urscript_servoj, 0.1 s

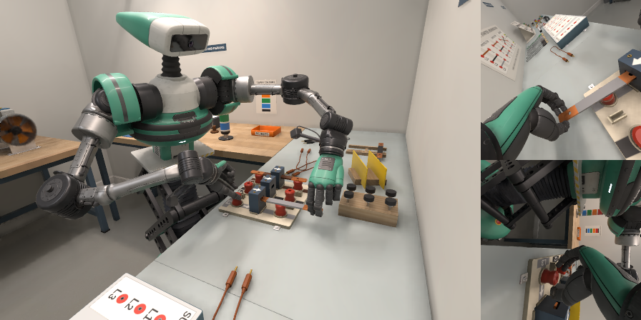R joints 42 42 -42 114 -76 77 61, 381 -15 852, 27 64 -72, -90 43 4, 40, tips 15 19 124, 24 74 125, 6 74 126, -10 41 66, -22 39 60. L joints 101 33 -102 72 118 -49 -42, 613 69 856, 1 0 -100, -34 94 0, 16, tips 15 -32 124, 24 -62 125, 6 -62 125, -10 -43 56, -22 -41 51. Torso joints 200. Base. Camera 921 -438 1216, -71 60 -36, 66 75 -6
servoj([0.7276, 0.7391, -0.7390, 1.9976, -1.3319, 1.3501, 1.0706]) # right
rq_move(150) # right
set_thumb([0.015, 0.019, 0.124]) # right
set_index([0.024, 0.074, 0.125]) # right
set_middle([0.006, 0.074, 0.126]) # right
set_ring([-0.010, 0.041, 0.066]) # right
set_little([-0.022, 0.039, 0.060]) # right
servoj([1.7603, 0.5677, -1.7781, 1.2631, 2.0582, -0.8503, -0.7335]) # left
rq_move(213) # left
set_thumb([0.015, -0.032, 0.124]) # left
set_index([0.024, -0.062, 0.125]) # left
set_middle([0.006, -0.062, 0.125]) # left
set_ring([-0.010, -0.043, 0.056]) # left
set_little([-0.022, -0.041, 0.051]) # left
set_torso([0.200])
set_base([0.000, 0.000, 0.0000])

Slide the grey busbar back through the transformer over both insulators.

servoj([0.7719, 0.7562, -0.7035, 2.0447, -1.3039, 1.3649, 1.1631]) # right
rq_move(149) # right
set_thumb([0.015, 0.020, 0.124]) # right
set_little([-0.021, 0.039, 0.060]) # right
servoj([1.7579, 0.5662, -1.7782, 1.2605, 2.0587, -0.8498, -0.7352]) # left
rq_move(253) # left
set_thumb([0.016, -0.041, 0.122]) # left
set_index([0.023, -0.058, 0.123]) # left
set_middle([0.005, -0.056, 0.123]) # left
set_little([-0.021, -0.041, 0.051]) # left
set_base([0.000, 0.000, 0.0001])
